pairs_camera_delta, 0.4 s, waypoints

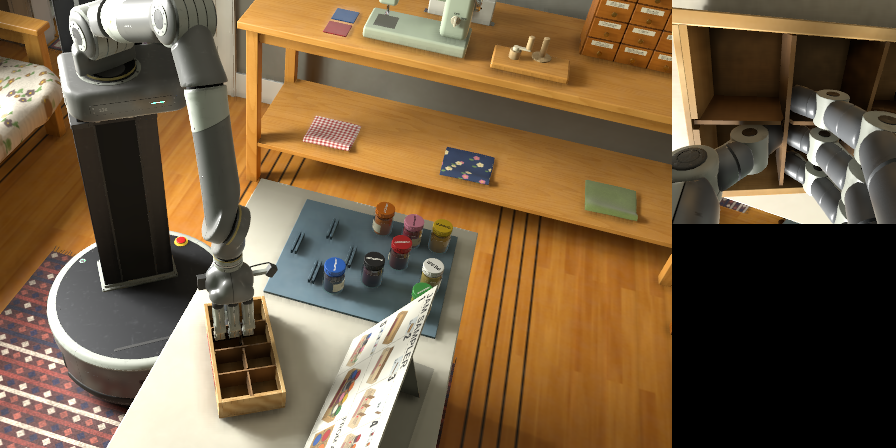R -228 221 1558, -5 80 60, 28 58 -76, 0, tips 0 -12 176, 30 10 178, 0 9 178, -30 8 178. Base. Camera 2087, 8 -72 -69

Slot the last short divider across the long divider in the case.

position x=+0 y=+0 z=+1 rotation rx=+0.1 ry=+0.1 rz=+0.0 grip=+6 thumb thumb_x=+0 thumb_y=-5 thumb_z=+0 index index_x=+0 index_y=+5 index_z=+0 middle middle_x=+0 middle_y=+5 middle_z=+0 ring ring_x=+0 ring_y=+5 ring_z=+0 | base forward=+0 left=+0 turn_left=+0.0
